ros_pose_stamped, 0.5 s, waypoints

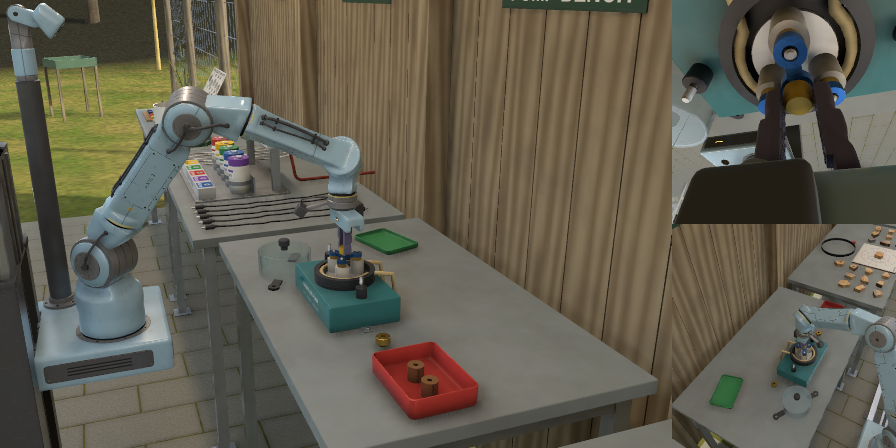R 563 -192 137, 0 0 -100, 1 -100 0, 21. Base. Camera 103 -1548 671, 30 90 -32, 95 -32 -1
pose: {position: {x: 0.5632, y: -0.1924, z: 0.1366}, orientation: {x: 1.000, y: 0.004, z: -0.002, w: 0.002}}
gripper: {position: 0.0209}
base: {forward: 0.0000, left: 0.0000, turn_left: 0.000}

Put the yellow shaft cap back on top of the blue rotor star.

pose: {position: {x: 0.5631, y: -0.1923, z: 0.1360}, orientation: {x: 1.000, y: 0.005, z: -0.001, w: 0.002}}
gripper: {position: 0.0359}
base: {forward: 0.0001, left: 0.0001, turn_left: 0.000}
